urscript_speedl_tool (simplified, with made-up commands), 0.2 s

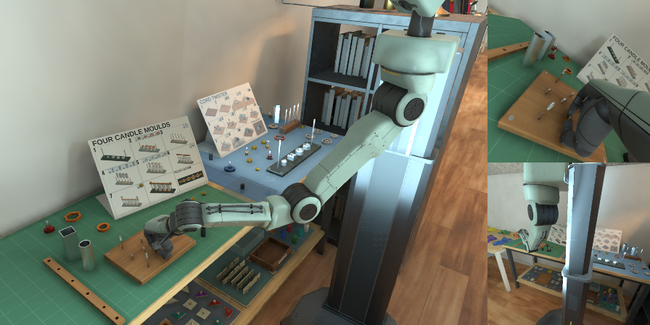R -248 799 869, -8 99 9, -71 -12 69, 4, tips 22 39 128, 24 71 131, 8 54 76, -14 51 67. Base. Camera 821, 1 47 88, 100 -3 0

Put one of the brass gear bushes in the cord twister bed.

speedl(in_tool([-0.001, 0.001, 0.017, 0.00, 0.00, 0.00]), a=5)
rq_move(255)
set_thumb([0.000, 0.000, 0.000])
set_index([0.000, 0.000, 0.000])
set_middle([0.000, 0.000, 0.000])
set_ring([0.000, 0.000, 0.000])
set_base([0.000, 0.000, 0.00])
